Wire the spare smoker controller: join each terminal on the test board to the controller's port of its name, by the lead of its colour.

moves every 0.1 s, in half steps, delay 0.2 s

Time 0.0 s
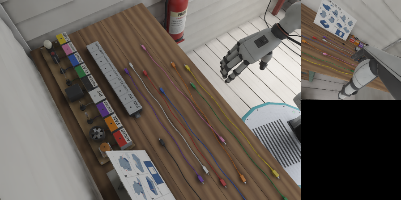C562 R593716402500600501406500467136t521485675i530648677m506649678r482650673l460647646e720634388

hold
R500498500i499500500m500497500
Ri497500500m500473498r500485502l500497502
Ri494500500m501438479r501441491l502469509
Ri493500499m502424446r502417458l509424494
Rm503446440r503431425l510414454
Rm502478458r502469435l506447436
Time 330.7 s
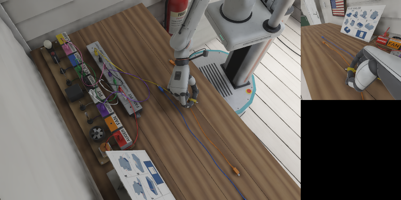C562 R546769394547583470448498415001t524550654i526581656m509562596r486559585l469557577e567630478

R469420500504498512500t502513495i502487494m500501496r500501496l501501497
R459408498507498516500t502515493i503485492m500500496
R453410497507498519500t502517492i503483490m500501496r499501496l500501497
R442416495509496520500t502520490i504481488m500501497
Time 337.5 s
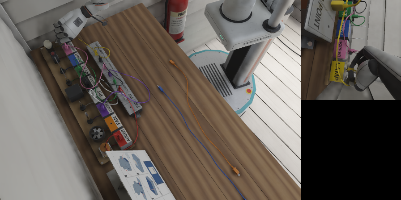C562 R373755485417555512477486404000t522552654i526581658m509564588r486561579l469560572e523673513

R503516499499500502500
R500520500497500501500
R500524500496498500500
R503528499496498500500
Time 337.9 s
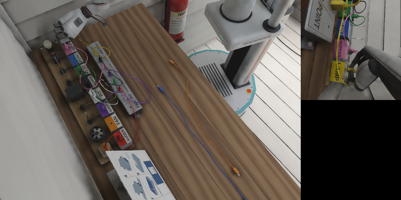C562 R373756485417555510477484404000t522552654i526581658m509564588r486561579l469560572e523674514

R503530499496500500500
R503526499496500500500
hold
hold
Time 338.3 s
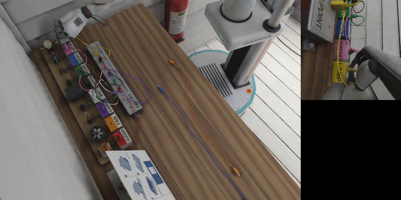C562 R373757485418556508477479405000t520552654i526581658m509564588r486561579l469560572e522676515

hold
R504516498
R504508498
R504498498
R504492498
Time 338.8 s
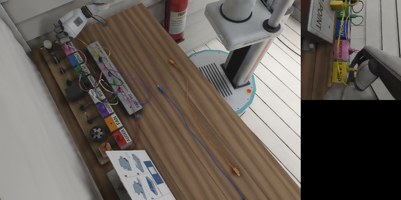C562 R373757485418557508477480405000t520552654i526581658m509564588r486561579l469560572e522676515

R504490498
hold
hold
R504500498
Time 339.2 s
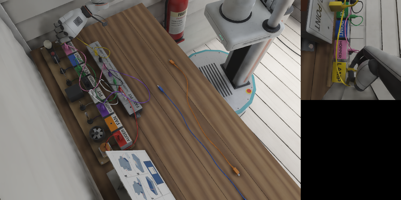C562 R373757485418557508477480405000t521552654i526581658m509564588r486561579l469560572e523675515

R502508497
R502516497
R501522498
hold
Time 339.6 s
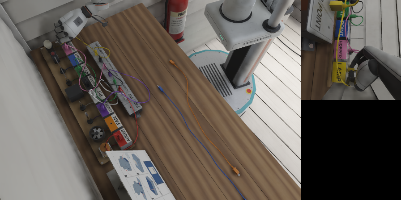C562 R373757485418556508477479405000t521552654i526581658m509564588r486561579l469560572e522676515

hold
R504516498t507526486i506474483m500500501l500500501
R504512498t506519491i504481488m500499504r499499502l501499502
R501508498t504505497i501495495m500499508r500498506l501498504
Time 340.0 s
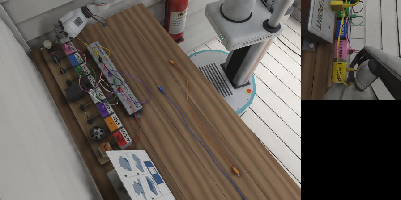C562 R373757485418556508477479405000t521552654i526581658m509564589r486561580l468560572e522676515

R503504499t504495500i499506498m500497512r500495510l501497510
R504500498t503493501i498507499m500498511r500497511l501498506
R505494496t503493502i499507501m500499506
R514488497t502495501i499505501m500500503r500500503l500500502
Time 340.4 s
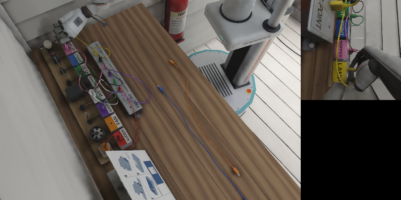C562 R373757485418557508477480405004t524548654i525585656m509561601r486557590l469556580e522676515

R526482495501498498500t500499500m499501503r500500502
R544462489498500496500l500500502
R556438485493502496500l501500502
R560424478487506499500t500501500i500499500
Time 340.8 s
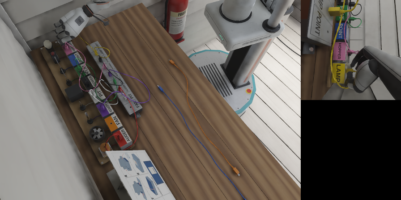C562 R378753484419558507477479405010t525545654i525590657m509562605r486557594l469556582e525667514

R562424472480510502500i500498500
R571440461481512500500l500499501
R582460454482512498500
R590476449483512497500i500498499
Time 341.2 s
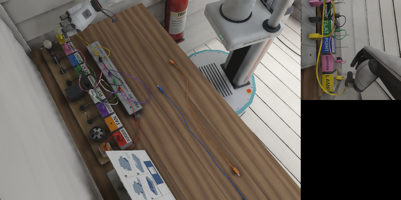C562 R394738476419559504470465411009t524545654i525590657m508562605r486557594l469556584e535649512

R591488450484512495500l501500500
R591494448488514497500
R591498448490514496500i500499500
R593500447493514496500
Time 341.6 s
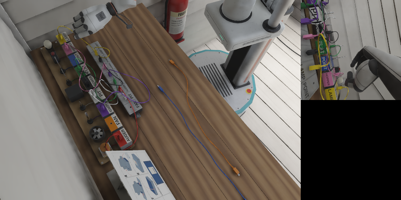C562 R412735466420560505462457418009t524546654i525589657m508562605r486557594l470555584e546636506

R593498447495514497500
R592498449497512498500
R592500449499512497500
R592500449501512498500
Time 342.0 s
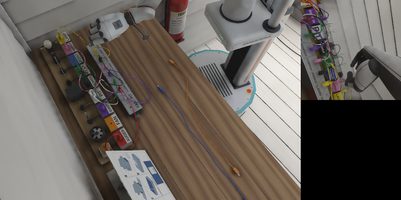C562 R432736455422562509454453425009t524546654i525589657m508562605r486557594l470555584e557628499

R592498446503512499500
R591498448506510499500
R592498449507510497500
R593498447507510497500
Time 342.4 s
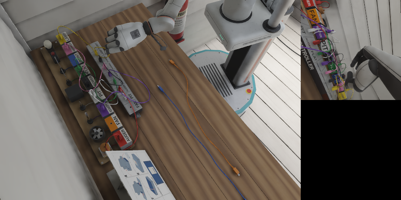C562 R454736442424563518446455429009t524546654i525589657m508562605r486557594l470555584e568624491

R592498449507508497500
R592500449509508496500
R593502447509510496500
R592512449510510495500
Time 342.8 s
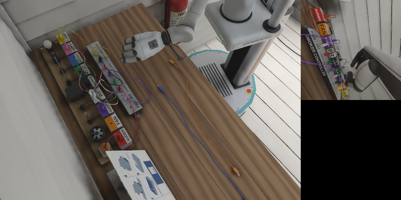C562 R471736432426563525442459430009t524546654i525589657m508562605r486557594l470555584e578621485

R587520450511510493500
R583536452513510490500
R577550455515512488500
R569562460516516486500
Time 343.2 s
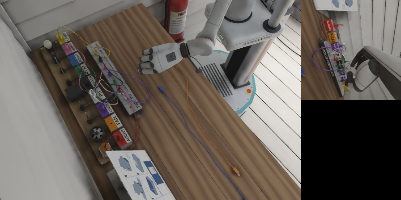C562 R493742420433564537433469432009t524546654i525589657m508562605r486557594l470555584e585623477

R557566465516518486500
R545562473514516485500
R535558481510512487500
R524544487507506493500
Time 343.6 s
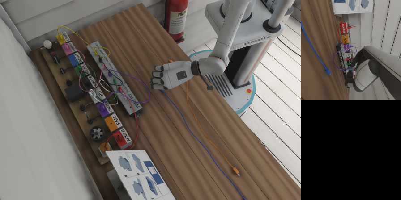C562 R504755414444565551424483438009t524546654i525589657m508562605r486557594l470555584e587632462

R520534491506502494500
R513520494
R507510500
R503502502
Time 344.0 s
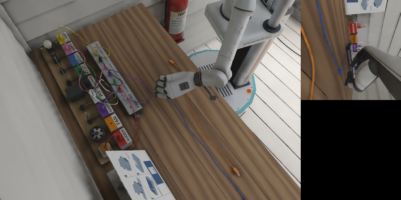C562 R509763412448565556421489440009t524546654i525589657m508562605r486557594l470555584e587637456

hold
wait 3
R499498502
R498498503
hold
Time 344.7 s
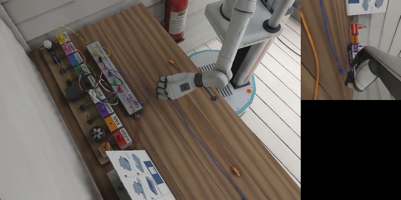C562 R509764412448565555421489439009t524546654i525589657m508562605r486557594l470555584e587638455

R500498504
hold
hold
R496508507
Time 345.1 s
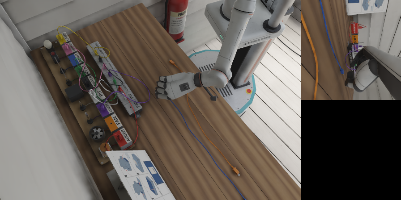C562 R509764412448565555421489439009t524546654i525589657m508562605r486557594l470555584e587637456

R491520515
R487532520500498500500
R487536520
R491532515500498500500
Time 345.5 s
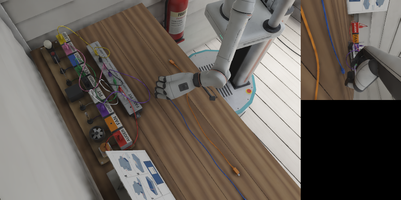C562 R507767414448565555421489439009t524546654i525589657m508562605r486557594l470555584e585639454

R496524510
R500516504500498500500
R502508501
hold
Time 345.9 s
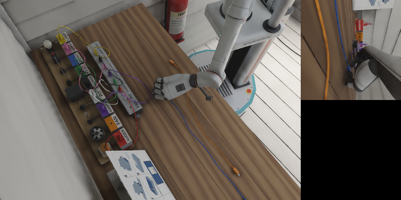C562 R505774416447565555422489438008t524546654i525589657m508562605r486557594l470555584e583643452

hold
hold
Rt503503501i501495500
hold
Rt502503501i500494500
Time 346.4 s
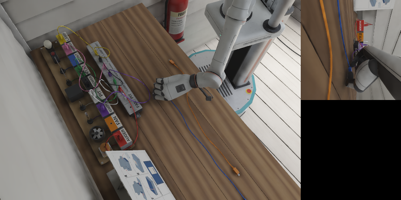C562 R505774416447565555422489438008t522546654i525588657m508562605r486557594l470555584e583643452

Rt502503501i500494500
Ri500494500
Rt502503500i501494499
R500504504t502504500i501493499
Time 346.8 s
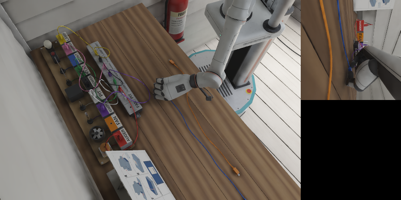C562 R505774416447565554423489438001t522549655i525582658m508562605r486557594l470555584e583643452

Rt502504500
Rt502500500i501498499
Rt502502498i501496497m500500497r500501497l500501498
R501502506m500500495r500500496l501500496
R502496504t501503499i500494498r500500496l501501496
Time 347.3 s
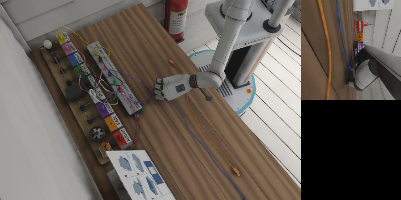C562 R505774416447565554423489438000t523551654i526581657m508562605r486557593l470556584e582643452

R502484504i500495498m500500495r500500496l501501496
R502468504i501497499m500500496r500500496l500501497
R501466503t501502499i501498499m500500496r500501496l500501497
R502476501m500500497
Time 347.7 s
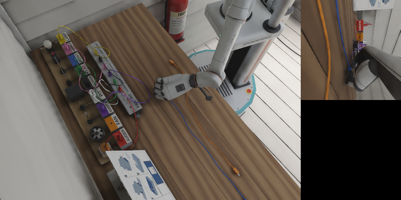C562 R505772416447565555422489438000t524550654i526579657m509562599r486557588l470557579e583640454

R501488503i500498499m500500499r500502498
Rr500501500
R499498502
hold
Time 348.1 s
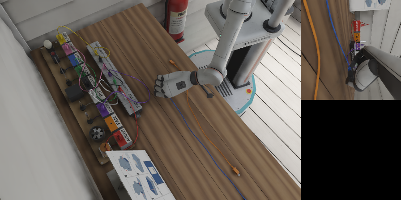C562 R505768416447565555422489438000t524550654i526579657m509562596r486558585l470558577e584638456

hold
R501486503497500501500t500504499i500497498m500500501l500499501
R499470506493502500500t501507497i501493496
R490452513484504499500t501511495i502489494m500501498r499501498l500500499
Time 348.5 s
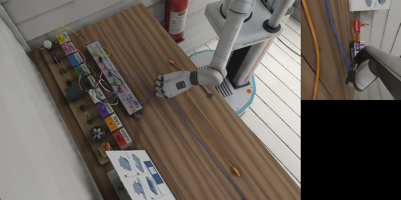C562 R505767416447565554422489438000t524550654i526579657m509562596r486558586l470557577e584638456

R481438519474506500500t501512495i502488494m500501496r499501497l501501497
R473434525467506501500m500500496r500501496l501501497
R465438530462506500500m500501496r500501496l501501497
R453452539462504500500t502512495l500501498
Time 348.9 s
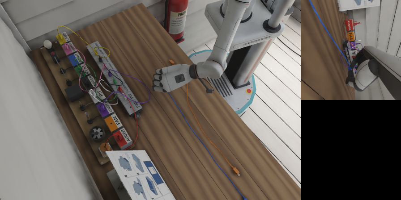C562 R501755419449574543420478444000t523551654i526579657m509563593r486559583l469558575e585628468

R444464545464504501500m500501498r499502498l500501498
R438478551465504500500t502513494i502487493
R433486555465502500500t502516493i503485492
R426492560463502499500t502513494i502487493m500501499r500501499
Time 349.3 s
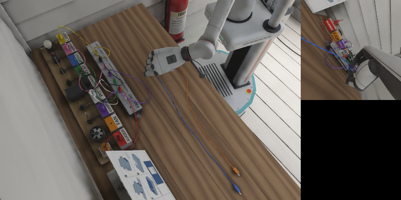C562 R489748427450584522419463455000t523551654i526579657m509564590r485561580l469559572e583621482

R423496561462502498500t503516492i503485491
R422498562463502496500t503518491i504482490m500500499
R421500564465500492500t503521490i504480488
R422500562467500489500t504523488i505478486
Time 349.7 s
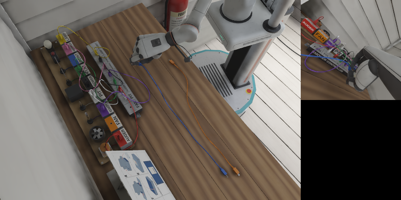C562 R475747437452588502417455465000t523551654i526579657m509565589r486561579l469559572e576620491

R426500560470500488500t504525486i505476484
R429498555472500488500
R431498551473500486500
R435496549475502483500
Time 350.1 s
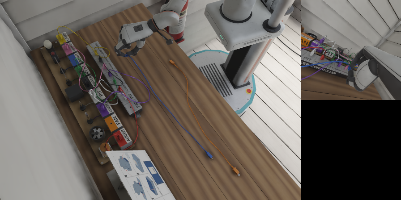C562 R458748449460590480413456476000t523552654i526579657m509564589r486561579l469559572e566622500

R440498548478502482500
R445498544480502483500
R447498540480502483500
R448496539482502484500
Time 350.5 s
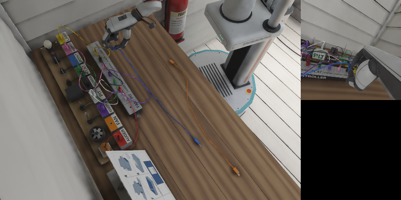C562 R445748459472590465408465483000t523552654i527579657m509564589r486561579l469559572e558627506

R451498538483502482500
R454498537484504481500
R454500537484504481500
R452502536482504480500
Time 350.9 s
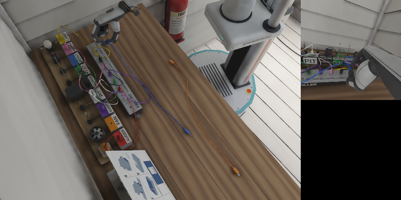C562 R433748468486587452403479489000t523552654i527579657m509564589r486561579l469559572e550633512

R451506538480506479500
R455516536482506480500
R461528533484506481500
R475536522490506487500
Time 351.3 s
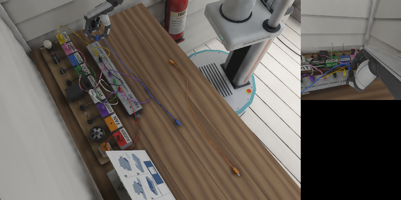C562 R424749475497581442401492494000t523552654i527579657m509564589r486561579l469559572e540642518

R489536510494504494500t505525486
R499526502t505523487i504477485
R500516500t505525486i504476484
hold
